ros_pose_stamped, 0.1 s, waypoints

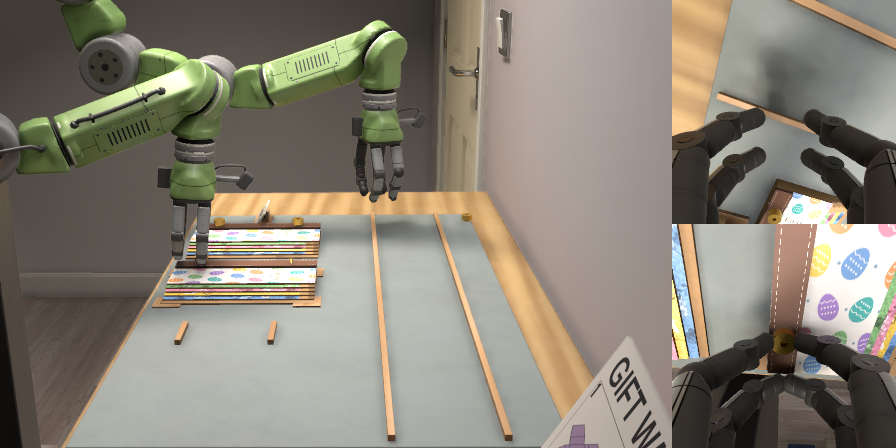R 344 -36 850, -9 -4 -99, 30 -95 1, 13, tips 19 -14 146, 18 15 146, -18 5 143, -18 -6 143. L 598 252 884, 0 0 -100, 50 -87 0, 30, tips 18 23 147, 18 -23 147, -18 -23 147, -18 23 146. Base. Camera 814 -1230 1289, -19 94 -30, 98 19 -1
right_pose: {position: {x: 0.3444, y: -0.0358, z: 0.8501}, orientation: {x: 0.987, y: 0.152, z: -0.050, w: 0.010}}
right_gripper: {position: 0.0130}
right_thumb: {thumb_x: 0.0188, thumb_y: -0.0141, thumb_z: 0.1464}
right_index: {index_x: 0.0184, index_y: 0.0148, index_z: 0.1465}
right_middle: {middle_x: -0.0184, middle_y: 0.0050, middle_z: 0.1427}
right_ring: {ring_x: -0.0184, ring_y: -0.0055, ring_z: 0.1429}
left_pose: {position: {x: 0.5978, y: 0.2521, z: 0.8844}, orientation: {x: 0.966, y: 0.260, z: -0.002, w: 0.000}}
left_gripper: {position: 0.0299}
left_thumb: {thumb_x: 0.0184, thumb_y: 0.0229, thumb_z: 0.1465}
left_index: {index_x: 0.0184, index_y: -0.0229, index_z: 0.1466}
left_middle: {middle_x: -0.0184, middle_y: -0.0230, middle_z: 0.1465}
left_ring: {ring_x: -0.0184, ring_y: 0.0228, ring_z: 0.1464}
base: {forward: 0.0000, left: 0.0000, turn_left: 0.000}

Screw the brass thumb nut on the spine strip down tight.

right_pose: {position: {x: 0.3441, y: -0.0272, z: 0.8506}, orientation: {x: 0.994, y: -0.100, z: -0.049, w: -0.006}}
right_gripper: {position: 0.0006}
right_thumb: {thumb_x: 0.0188, thumb_y: 0.0048, thumb_z: 0.1369}
right_index: {index_x: 0.0184, index_y: -0.0106, index_z: 0.1335}
right_middle: {middle_x: -0.0184, middle_y: -0.0118, middle_z: 0.1340}
right_ring: {ring_x: -0.0184, ring_y: 0.0115, ring_z: 0.1333}
left_pose: {position: {x: 0.5979, y: 0.2519, z: 0.8843}, orientation: {x: 0.966, y: 0.260, z: -0.002, w: 0.000}}
left_gripper: {position: 0.0300}
left_thumb: {thumb_x: 0.0184, thumb_y: 0.0232, thumb_z: 0.1466}
left_index: {index_x: 0.0184, index_y: -0.0228, index_z: 0.1466}
left_middle: {middle_x: -0.0184, middle_y: -0.0234, middle_z: 0.1466}
left_ring: {ring_x: -0.0184, ring_y: 0.0232, ring_z: 0.1465}
base: {forward: 0.0001, left: 0.0000, turn_left: 0.000}
